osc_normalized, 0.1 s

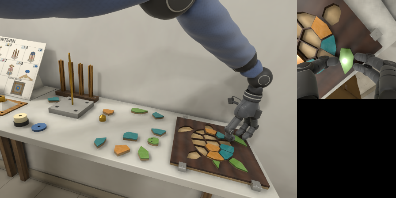R 457 -1177 22, 0 0 -100, 38 -92 0, 39, tips 0 -32 159, 15 30 161, -15 30 160. Base. Camera -91 -711 409, 91 -13 -39, -9 -99 11

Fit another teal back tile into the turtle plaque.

[-0.002, 0.008, 0.043, 0.000, 0.000, 0.000, 0.48, 0.000, 0.000, 0.000, 0.000, 0.000, 0.000, 0.000, 0.000, 0.000, 0.000, 0.000, 0.000]
